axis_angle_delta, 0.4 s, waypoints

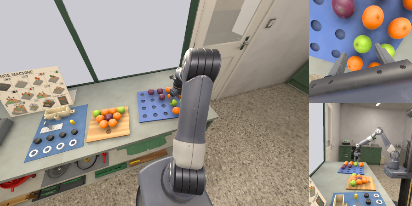R 534 -181 93, 8 4 -100, 48 -88 0, 70. Base. Camera 16 130 704, 63 -19 -75, -29 -96 0

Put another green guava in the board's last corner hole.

position: 0.1 -1.1 -0.6; rotation: -0.97 -0.23 0.04 0.2
base: 0.0 0.0 0.0
